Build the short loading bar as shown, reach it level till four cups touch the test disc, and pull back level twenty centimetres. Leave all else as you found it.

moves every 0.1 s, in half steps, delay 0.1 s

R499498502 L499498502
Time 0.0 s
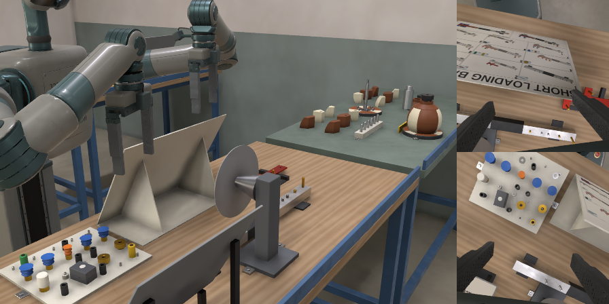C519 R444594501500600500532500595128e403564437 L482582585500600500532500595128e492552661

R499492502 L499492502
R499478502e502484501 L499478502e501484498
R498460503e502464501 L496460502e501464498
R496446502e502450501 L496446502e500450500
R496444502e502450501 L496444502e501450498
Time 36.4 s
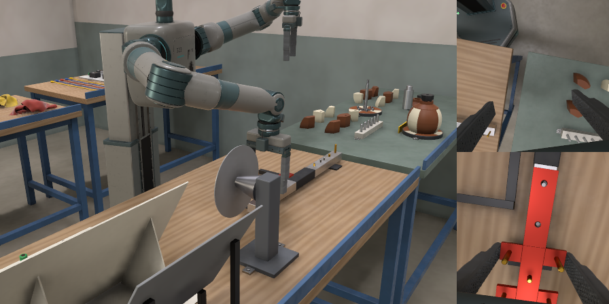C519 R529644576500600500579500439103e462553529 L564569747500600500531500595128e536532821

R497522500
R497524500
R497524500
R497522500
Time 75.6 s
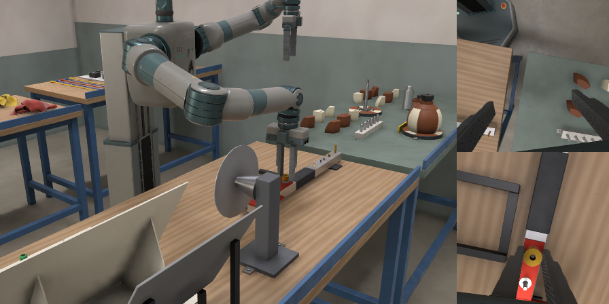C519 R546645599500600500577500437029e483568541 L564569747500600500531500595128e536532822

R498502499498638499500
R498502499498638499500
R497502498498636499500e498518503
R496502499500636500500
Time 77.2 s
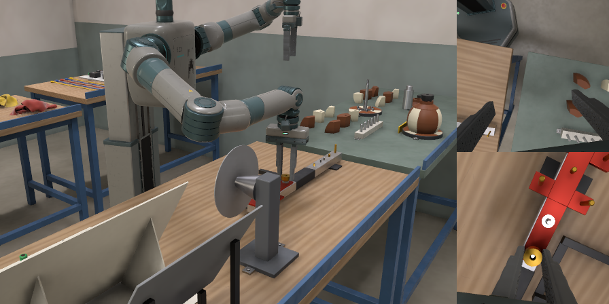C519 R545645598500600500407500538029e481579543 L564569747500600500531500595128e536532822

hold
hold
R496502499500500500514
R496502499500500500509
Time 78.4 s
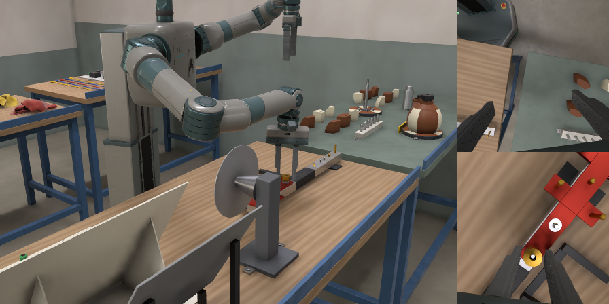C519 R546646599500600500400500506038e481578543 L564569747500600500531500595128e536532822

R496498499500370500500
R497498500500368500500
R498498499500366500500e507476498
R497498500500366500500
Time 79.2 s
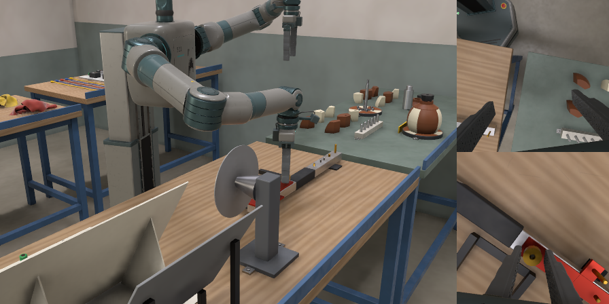C519 R545646598500600499494499400038e483571542 L564569747500600500531500595128e536532822

R498498499500366500500
R498498499500366500500e506480499
R498498499500366500500
R497498500500368500500
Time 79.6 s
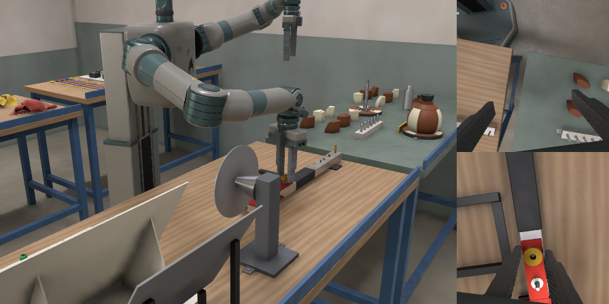C519 R545646598500600499567499426038e483569541 L564569747500600500531500595128e536532822

R497498500502368501500
R497498500502368501500
R498500499502368501500
R498500499500368500500e506486502
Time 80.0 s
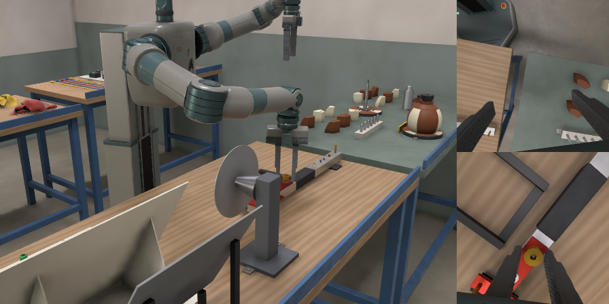C519 R545646599500600500600500496038e484566541 L564569747500600500531500595128e536532822

R498498499500366500500
R497498500500366500500
R499498502500366500500
R497498500500368500500
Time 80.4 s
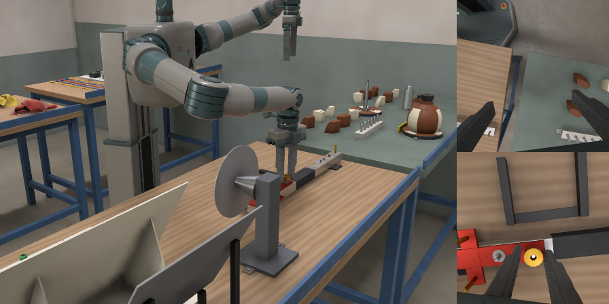C519 R545646598500600500573500568038e484564541 L564569747500600500531500595128e536532822

R498498499500374500500
R498498499500382500500e506486502
R498498499500404500500
R497498500500430500500
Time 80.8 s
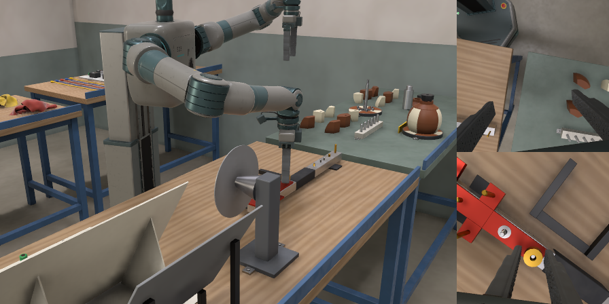C519 R545646598500600500507500600038e484562541 L564569747500600500531500595128e536532822

R497498500500458500500
R497498500500478500500
hold
hold
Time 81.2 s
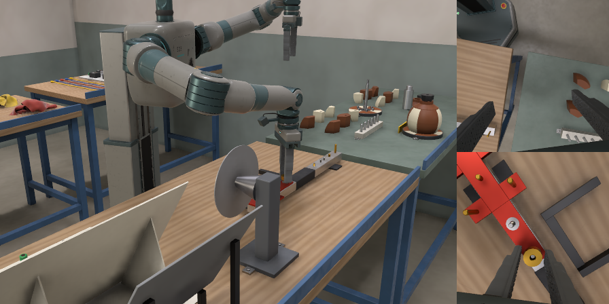C519 R545646599500600500482500598038e485561541 L564569747500600500531500595128e536532822

hold
R498498499500502500462
hold
hold
hold
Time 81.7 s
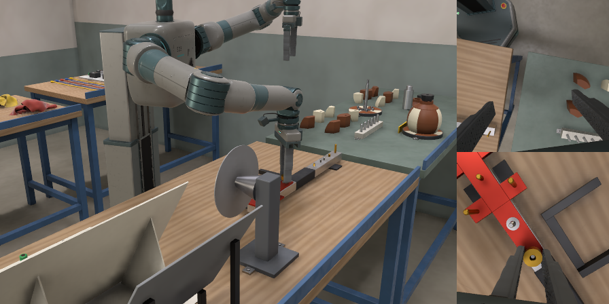C519 R545646599500600500482500598029e485561541 L564569747500600500531500595128e536532822

R498498499500502500500
R498498499500516500500
R498498499500536500500
R498498499500570500500
R498498499500598500500
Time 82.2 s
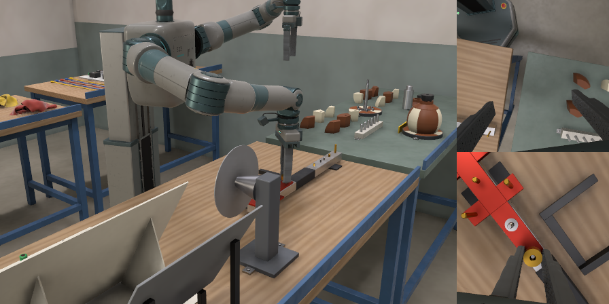C519 R545646599500600500490500600029e485561541 L564569747500600500531500595128e536532822

R498498499500620500500e500506500
R498498499500628500500
R498498499498632499500
R498498499498632499500
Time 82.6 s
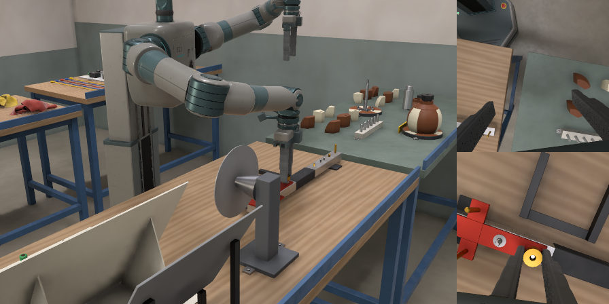C519 R545646599500600500552500585029e484563541 L564569747500600500532500595128e536532822

R498498499498632499500
R498498499500632500500
R498498499500634500500
R498498499500634500500e500512503
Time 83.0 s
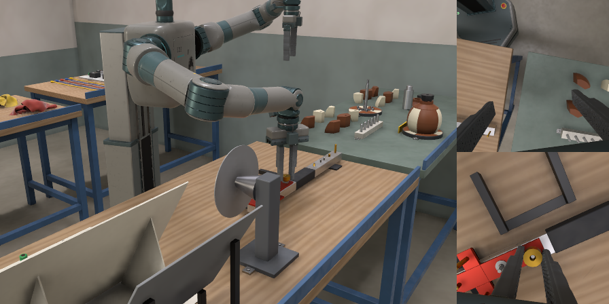C519 R545646599500600500597500523029e484566541 L564569747500600500531500595128e536532822

R498498499498634499500
R498498499498634499500
R497498498498632499500
R497498498500632500500e499512502
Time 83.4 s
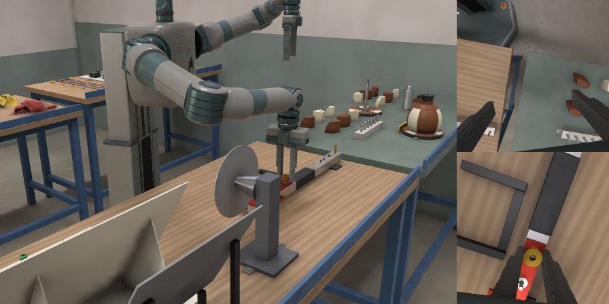C519 R546646599500600500585500447029e484568541 L564569747500600500531500595128e536532822

R496498499500632500500
R496498499498634499500
R496498499498634499500
R497498500498634499500
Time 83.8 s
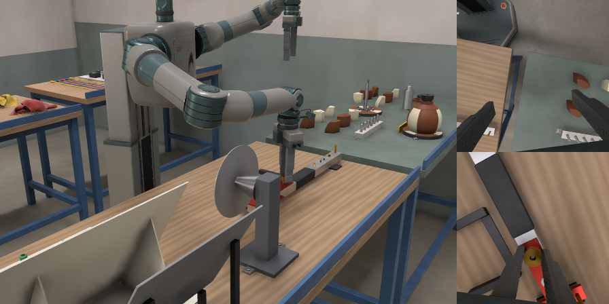C519 R546646599500600500521500402029e483570542 L564569747500600500531500595128e536532822

R497498500500632500500e500514503
R497498500500632500500
R497498500500632500500
R497498500500634500500
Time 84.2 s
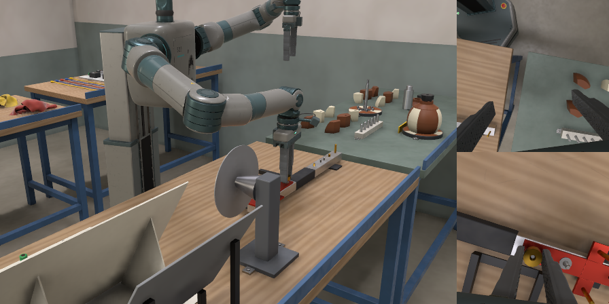C519 R546646599500600500445500416029e482573542 L564569747500600500532500595128e536532822

R497498500500634500500
R497498500500632500500
R497498500500622500500e501514506
R497498500500610500500
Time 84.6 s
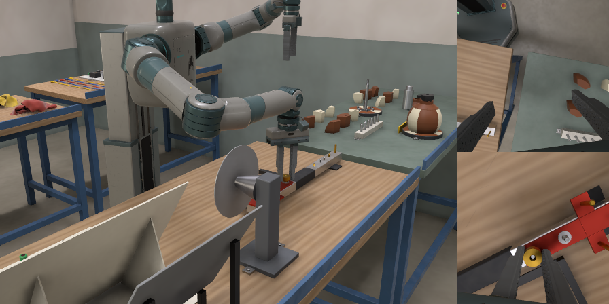C519 R546646598500600500402500481029e481577542 L564569747500600500532500595128e536532822

R497498500500584500500
R497498500500558500500
R497498500500530500500
hold
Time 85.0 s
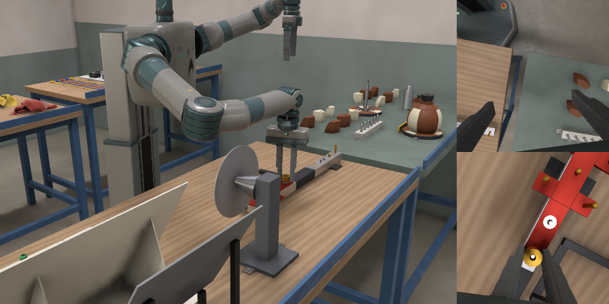C519 R545646598500600500406500535029e481578543 L564569747500600500531500595128e536532822

hold
hold
R497498500500500500514
R497498500500500500508
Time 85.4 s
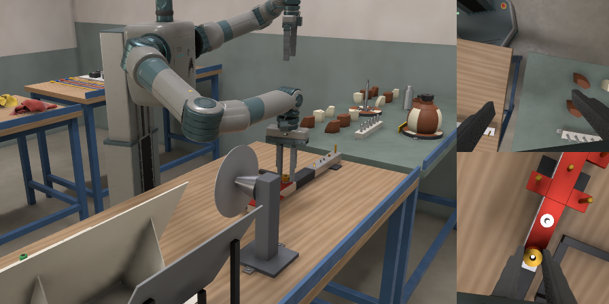C519 R545646598500600500408500540029e481579543 L564569747500600500531500595128e536532822

hold
hold
R498500499500498500500
R498500499500484500500
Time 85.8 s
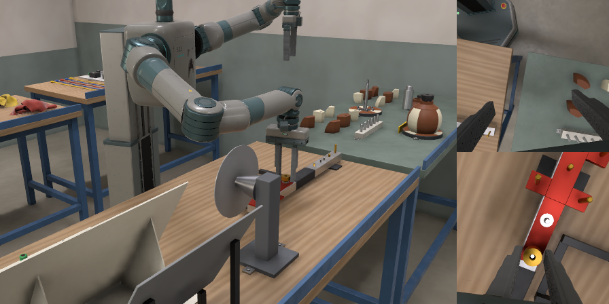C519 R545646599500600500408500540037e481579543 L564569747500600500531500595128e536532822

R498498499500464500500
R497498500500430500500
R497498500500402500500
R497498500500380500500e507480498
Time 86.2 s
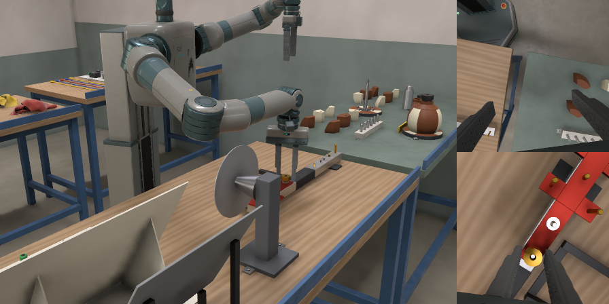C519 R545646599500600500401500514037e481578543 L564569747500600500531500595128e536532822

R498498499500372500500
R498498499500368500500
R498498499500368500500
R498498499500366500500
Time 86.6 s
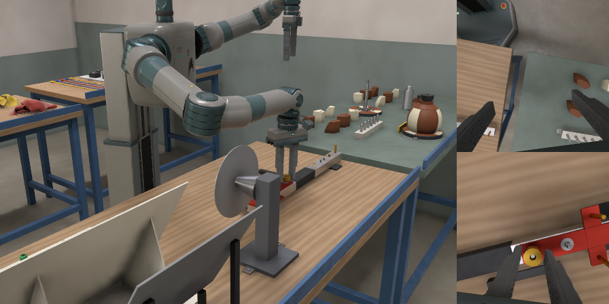C519 R545646599500600500418499442037e482575542 L564569747500600500532500595128e536532822

R497498500501366498500e504480498
R497500500500366500500
R497498500500368500500
R497498500502366501500
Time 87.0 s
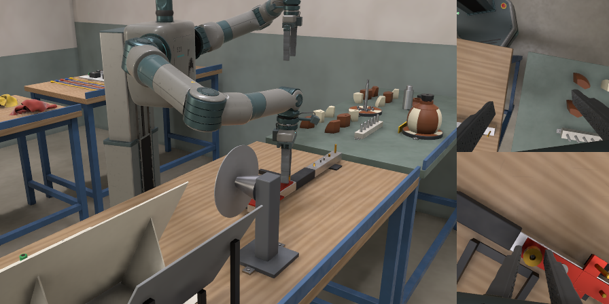C519 R545646598500600499484499401037e483572542 L564569747500600500532500595128e536532822

R497498500502366501500
R498498499502366501500
R498498499500368500500e504480498
R498498499500368500500
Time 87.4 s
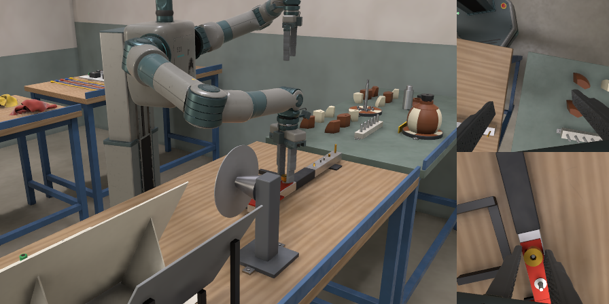C519 R545646599500600500560500420037e483570541 L564569747500600500531500595128e536532822

R497498500500366500500
R497498500500366500500
R497498500502366501500
R498498499502368501500
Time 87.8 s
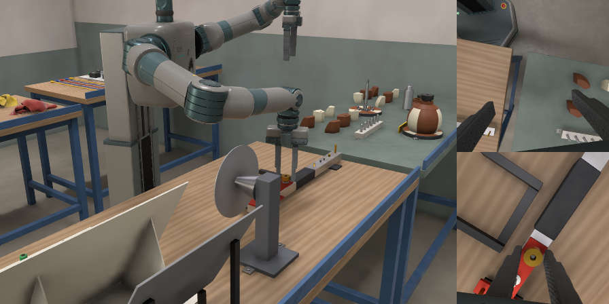C519 R545646599500600499599500487037e484567541 L564569747500600500531500595128e536532822

R498498499500368500500e506486502
R498498499500366500500
R497498500500366500500
R497498500500366500500
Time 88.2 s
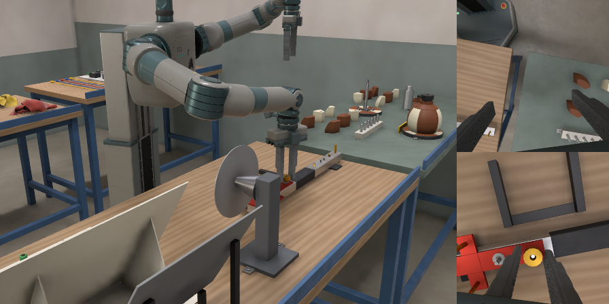C519 R546646599500600500579500562037e484564541 L564569747500600500531500595128e536532822

R497500500500368500500
R498498499500378500500e506486502
R498498499500390500500
R498498499500416500500
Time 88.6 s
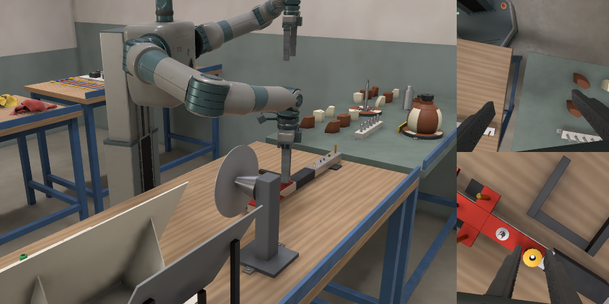C519 R546646599500600500514500599037e484563541 L564569747500600500531500595128e536532822

R497498500500442500500
R497498500500470500500
hold
hold
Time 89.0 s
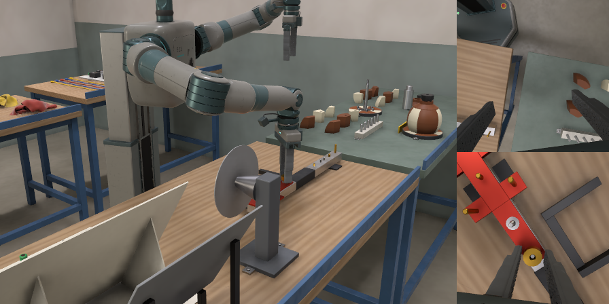C519 R546646599500600500481500598037e485561541 L564569747500600500531500595128e536532822

hold
R498498499500500500463
hold
hold
hold
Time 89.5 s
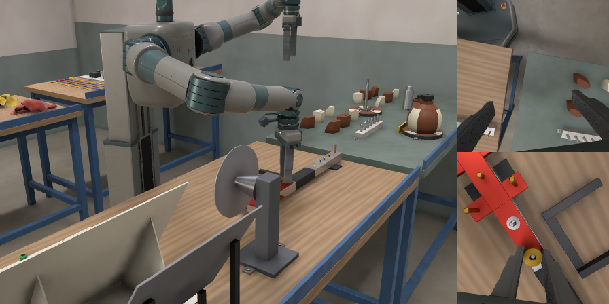C519 R546646599500600500480500598029e485561541 L564569747500600500531500595128e536532822

R497498500500502500500
R497498500500516500500
R498498499500536500500
R498498499500570500500
R498498499500600500500
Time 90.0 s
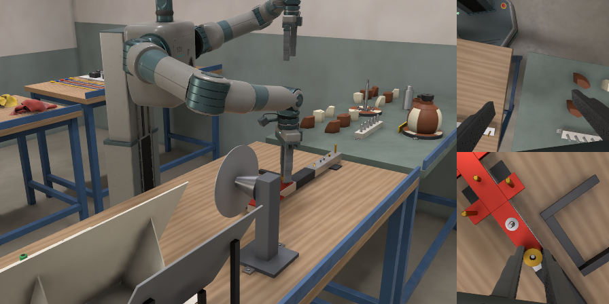C519 R546646599500600500488500599029e485561541 L564569747500600500531500595128e536532822

R498498499500620500500e498506499
R498498499500628500500
R498498499500632500500
R498498499500634500500
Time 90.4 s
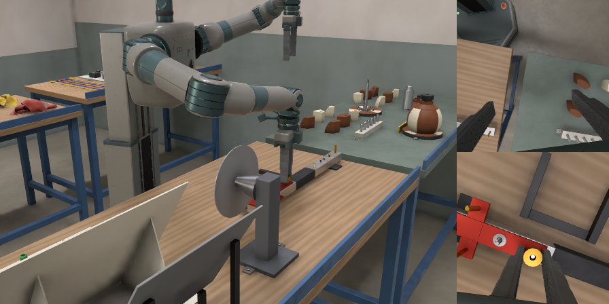C519 R546646599500600500550500586029e484563541 L564569747500600500531500595128e536532822

R498498499498634499500
R498498499498634499500
R498498499500632500500e500512503
R498498499500632500500
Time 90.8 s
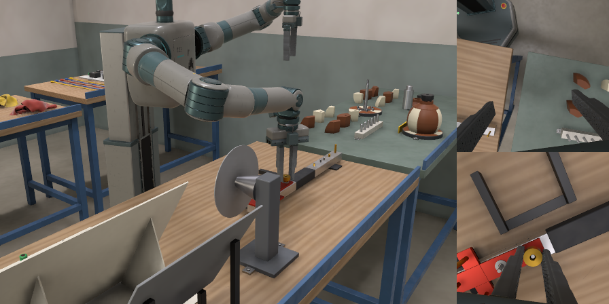C519 R546646599500600500597500524029e484566541 L564569747500600500531500595128e536532822

R498498499500634500500
R498498499500634500500
R498498499498634499500
R497498498498632499500e500512503
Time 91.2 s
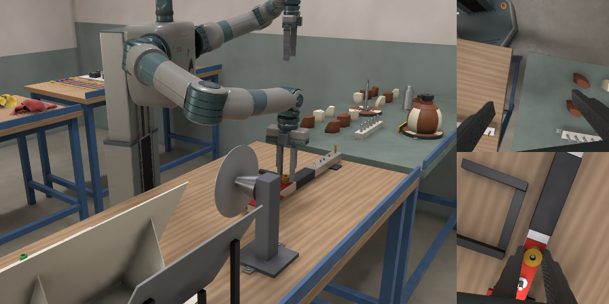C519 R546646599500600500585500448029e483568541 L564569747500600500531500595128e536532822

R497498498500634500500
R498498499500634500500
R498498499498634499500
R498498499498632499500e502514504
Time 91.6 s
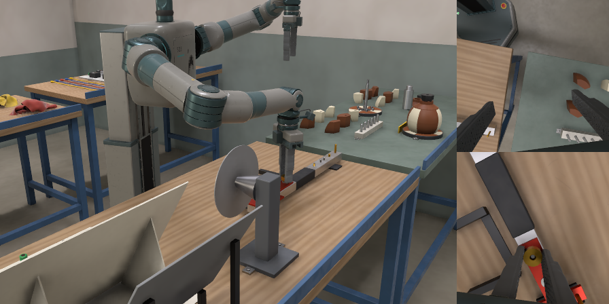C519 R546646599500600500522500402029e483570541 L564569747500600500531500595128e536532822

R498498499498632499500
R498498499500634500500
R498498499500634500500
R497498498500634500500e501514506
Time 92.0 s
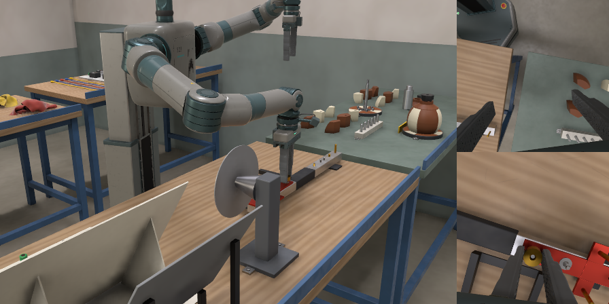C519 R546646599500600500446500416029e482573542 L564569747500600500531500595128e536532822

R497498498500634500500
R498498499500632500500
R498498499500622500500
R498498499499610502500
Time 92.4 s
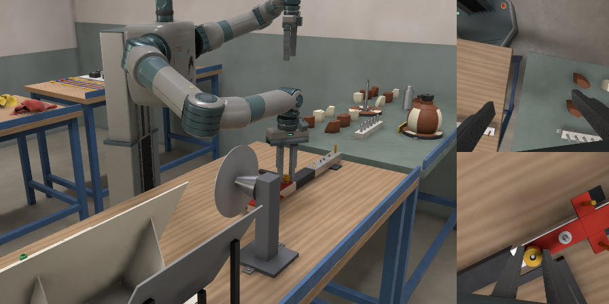C519 R546646599500600500402500480029e481576542 L564569747500600500531500595128e536532822

R498498499499584502500
R498498499500558500500
R498498499500530500500
hold
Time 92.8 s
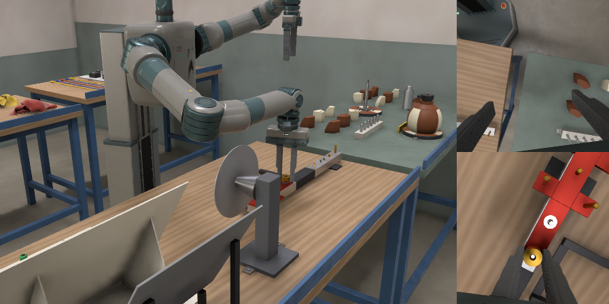C519 R546646599500600500406500534029e481579543 L564569747500600500531500595128e536532822

hold
hold
R498498499500500500515
R498498499500500500508
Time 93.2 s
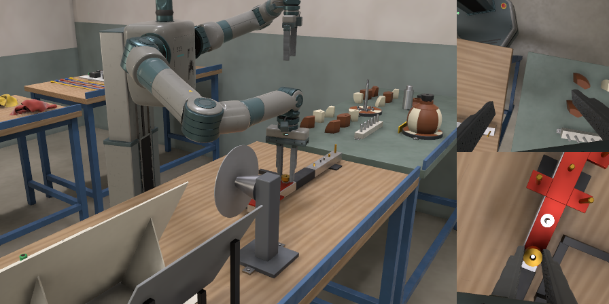C519 R546646599500600500408500539029e481579543 L564569747500600500531500595128e536532822

hold
hold
R496498499500498500500
R496498499500484500500
